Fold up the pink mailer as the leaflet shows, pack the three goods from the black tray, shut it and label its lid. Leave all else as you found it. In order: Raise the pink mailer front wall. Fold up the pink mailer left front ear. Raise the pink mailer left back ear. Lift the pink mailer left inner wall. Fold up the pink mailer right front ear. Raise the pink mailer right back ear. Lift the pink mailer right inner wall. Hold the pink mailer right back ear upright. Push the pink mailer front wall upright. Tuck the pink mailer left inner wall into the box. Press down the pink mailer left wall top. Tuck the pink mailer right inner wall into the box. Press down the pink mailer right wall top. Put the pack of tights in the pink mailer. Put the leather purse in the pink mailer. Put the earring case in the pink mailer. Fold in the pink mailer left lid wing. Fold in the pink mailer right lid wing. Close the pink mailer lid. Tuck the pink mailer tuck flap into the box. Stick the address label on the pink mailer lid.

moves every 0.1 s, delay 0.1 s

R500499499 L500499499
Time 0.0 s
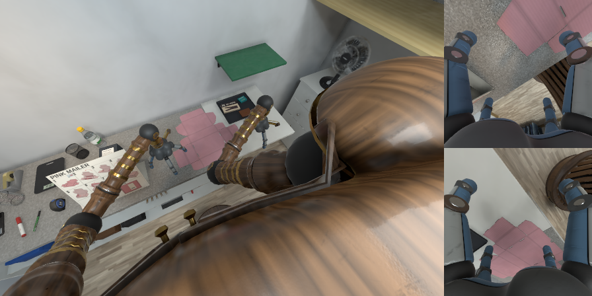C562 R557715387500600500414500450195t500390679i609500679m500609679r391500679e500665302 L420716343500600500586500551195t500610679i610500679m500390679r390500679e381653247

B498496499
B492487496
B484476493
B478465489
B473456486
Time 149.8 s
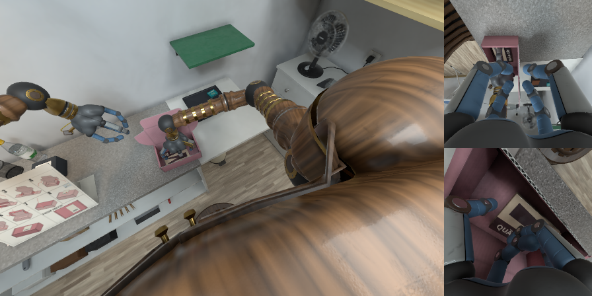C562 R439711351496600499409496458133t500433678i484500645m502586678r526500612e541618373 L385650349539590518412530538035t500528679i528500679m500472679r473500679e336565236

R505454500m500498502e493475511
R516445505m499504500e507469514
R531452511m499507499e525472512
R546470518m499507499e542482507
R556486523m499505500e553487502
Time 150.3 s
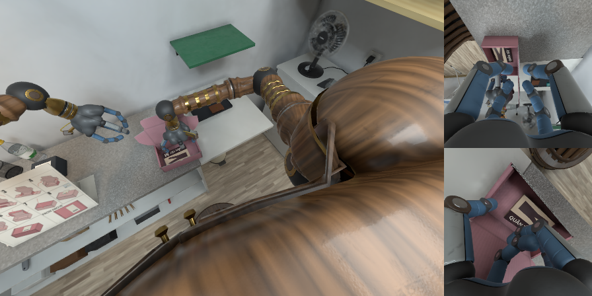C562 R449689354499600501409499458136t500433678i484500645m501588679r526500612e548607378 L385650349539590518412530538035t500528679i528500679m500472679r473500679e336565236

R560495525e558489498
R559497526e558489494
R558499526i494500493e556488491
R557500527501500499500
R553503531502499500500
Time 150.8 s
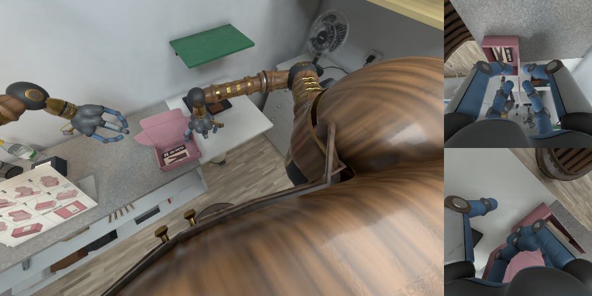C562 R479687368499600500409499458140t500433678i484500645m500592679r526500612e580600375 L385650349539590518412530538035t500528679i528500679m500472679r473500679e335565235

R548506537503499501500
R540510544505499502500e533493486
R530513551506499502500e522495490
R516512556507498503500e507499496
R504511558507498503500e497502501
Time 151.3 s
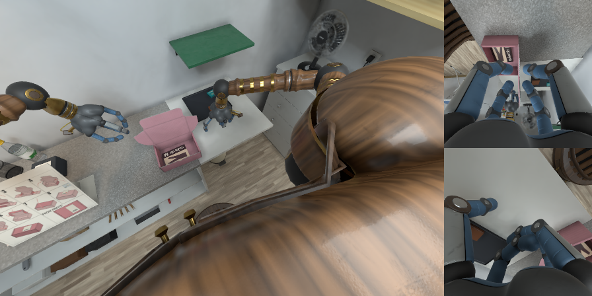C562 R501692393495600508410499456140t500433678i484500645m500592679r526500612e602596367 L385650349539590518412530538035t500528679i528500679m500472679r473500679e335565236

R495510559507498503500e487505506
R489509559508499504500e482506508
R487507558508499504500
R488507559508498503500
R488508559508498503500
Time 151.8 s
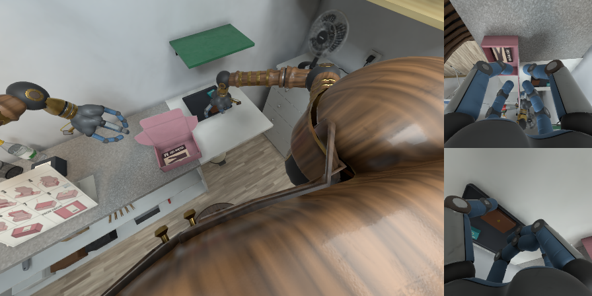C562 R498698426489597519412499453140t500433678i484500645m500592679r526500612e597598369 L385650349539590518412530538035t500528679i528500679m500472679r473500679e335565235

R488507554508499504500e473508509
R492503532
R496500510
hold
R499498497
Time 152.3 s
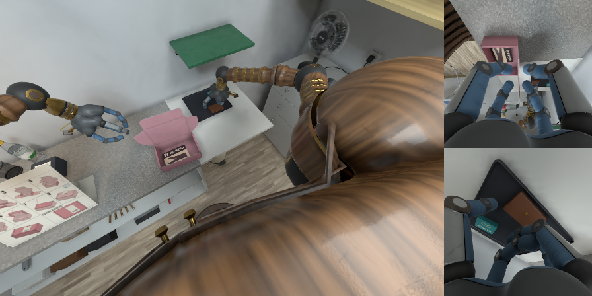C562 R494701445485595526413500451140t500433678i484500645m500592679r526500612e588600372 L385650348539590518412530538035t500528679i528500679m500472679r473500679e336565235

hold
hold
R499499499
R498499498
hold
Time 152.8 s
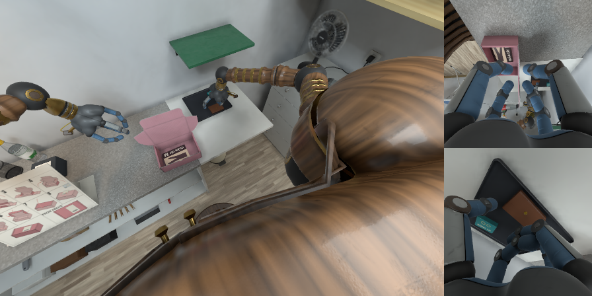C562 R493700445485595527413500452140t500433678i484500645m500592679r526500612e588600372 L385650348539590518412530538035t500528679i528500679m500472679r473500679e335565235

hold
hold
Rt500502500m500489501
hold
Rm500489501
Rm500489500
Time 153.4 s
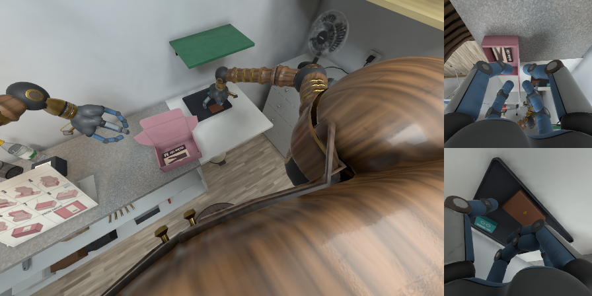C562 R493700445485595527413500452131t500434679i484500645m500585680r526500612e588600372 L385650348539590518412530538035t500528679i528500679m500472679r473500679e335565235

Rm500489500
Rm500489500
Rm500490499
hold
hold
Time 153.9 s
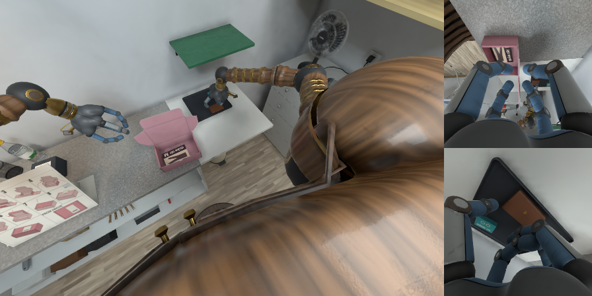C562 R493700445485595527413500452114t500435678i484500645m500569680r526500612e588600372 L385650348539590518412530538035t500528679i528500679m500472679r473500679e335565235

hold
hold
hold
R501498499
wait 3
R498510496
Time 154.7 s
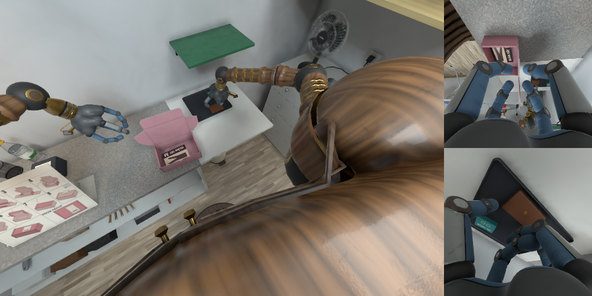C562 R493700445485595527413500452111t500435678i484500645m500566679r526500612e588600372 L385650348539590518412530538035t500528679i528500679m500472679r473500679e335565235

R496521494500501500500
R497526495
R499524497
R500514498
hold
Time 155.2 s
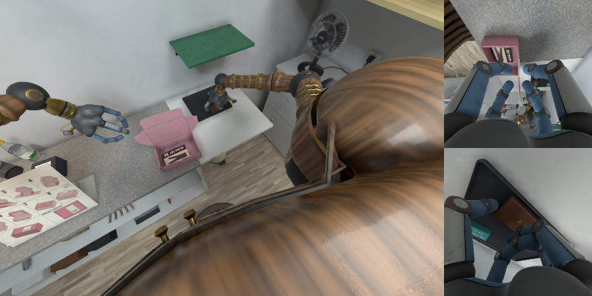C562 R492711444485595527412500452111t500435678i484500645m500566679r526500612e585607371 L385650348539590518412530538035t500528679i528500679m500472679r473500679e336565235

hold
hold
R500499499t500511500m500492500
Rt500507503m500493501
Rt500507503m500493501
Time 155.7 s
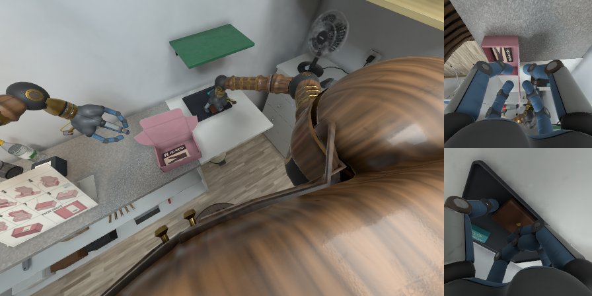C562 R492712444485595527412500452107t500437679i484500645m500564679r526500612e585608371 L385650348539590518412530538035t500528679i528500679m500472679r473500679e335565235

Rt500507502m500493501
Rt500510500m499493500
Rt500511499m499492499
Rm500491499
hold
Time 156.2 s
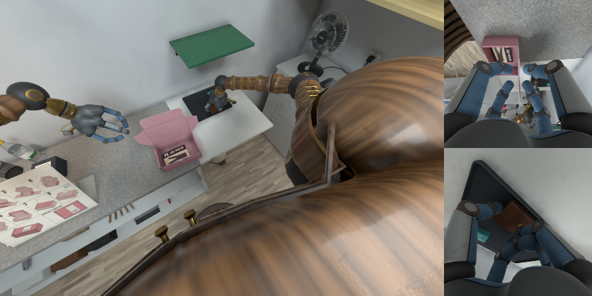C562 R492712444485595527412500452094t500446682i484500645m500560680r526500612e585608371 L385650349539590518412530538035t500528679i528500679m500472679r473500679e335565235

hold
R500490499t500507499
R500480499e500488505
R501473499
R501472494
R505478474497501499500
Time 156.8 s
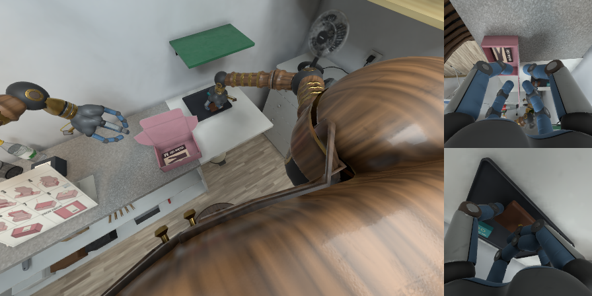C562 R492705444485595527412500452093t500447682i484500645m500560681r526500612e587603372 L385650348539590518412530538035t500528679i528500679m500472679r473500679e336565235

R511486452495501497500e517491496
R513488442494501497500e519492494
R514488441493501497500e517493494
R514489441492501496500e515494494
R512490440492501496500e513494495
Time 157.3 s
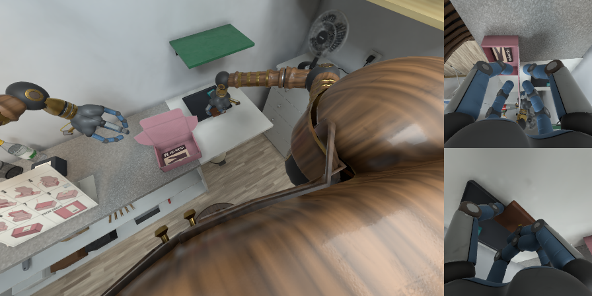C562 R498695417490598519411500454093t500447682i484500645m500559681r526500612e600597368 L385650348539590518412530538035t500528679i528500679m500472679r473500679e335565235

R507489440493501496500e508495497
R502487441493502496500e502497500
R491485443492502496500e491499506
R480485445492501497500e478502511
R467487451493501497500e465503517
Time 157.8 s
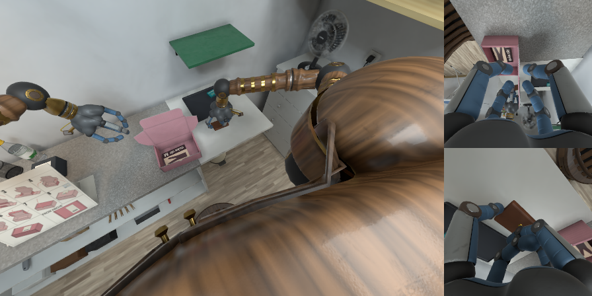C562 R499689388496600509410500457093t500447682i484500645m500559681r526500612e603595367 L385650349539590518412530538035t500528679i528500679m500472679r473500679e335565236

R458489457494501497500
R451493463
R447496469
R445498472499499500500e440510514
R445499474e438507511
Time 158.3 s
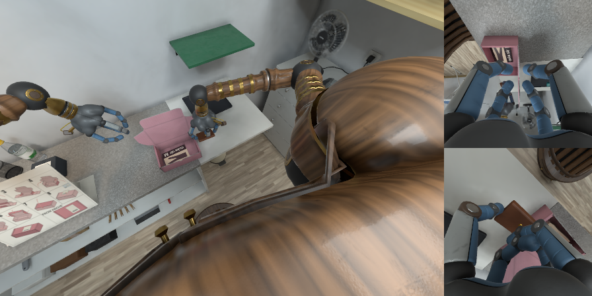C562 R476684366500600501409500458093t500447682i484500645m500559681r526500612e579599376 L385650349539590518412530538035t500528679i528500679m500472679r473500679e336565236

R445499475e439509506
R445499475e440509502
R445499475e440507499
R450499478e444505496
R470499486e467502497
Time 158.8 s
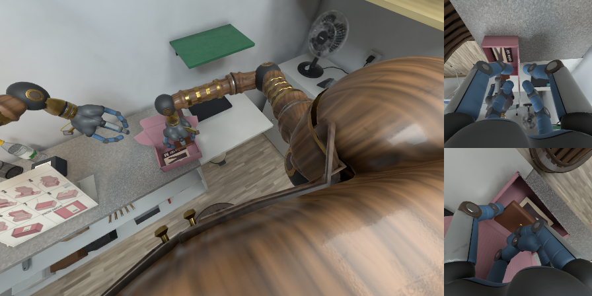C562 R446684353501600500410501457093t500447682i484500645m500559681r526500612e545603379 L385650349539590518412530538035t500528679i528500679m500472679r473500679e336565236

R491499495e491501499
hold
hold
hold
hold
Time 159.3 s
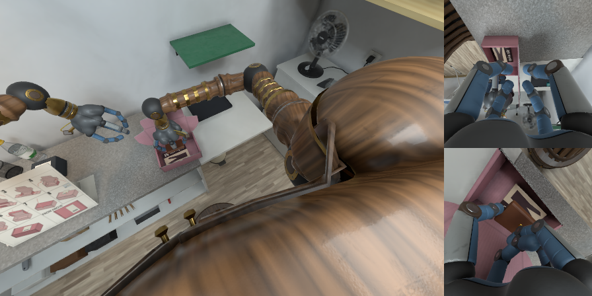C562 R438684349500600500410500457093t500447682i484500645m500560681r526500612e537603378 L385650349539590518412530538035t500528679i528500679m500472679r473500679e336565236

hold
R501500500
hold
hold
hold
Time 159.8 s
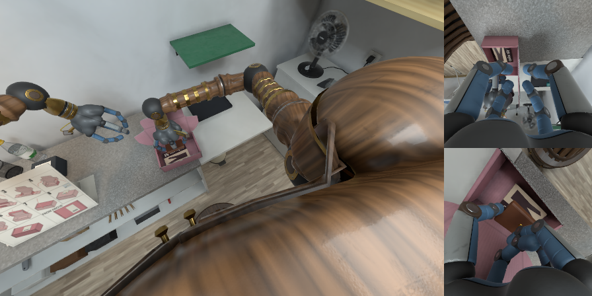C562 R438684349500600500410500457093t500447682i484500645m500560681r526500612e537604378 L385650349539590518412530538035t500528679i528500679m500472679r473500679e336565236

R502518500500501500500
R502536500
R502543499
R502541499e498519492
R502531499e498513494
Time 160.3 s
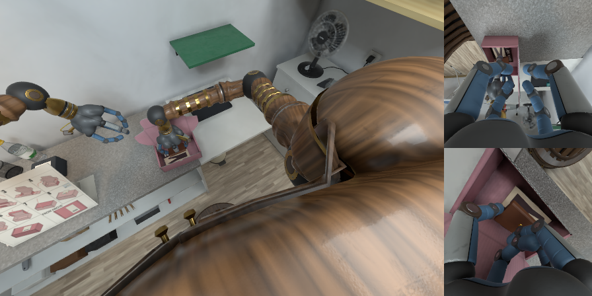C562 R438700349500600500409500458093t500447682i484500645m500560681r526500612e537612375 L385650349539590518412530538035t500528679i528500679m500472679r473500679e336565236

R502518499e499508496
R502509500
R502505499
R502502499
R501501500
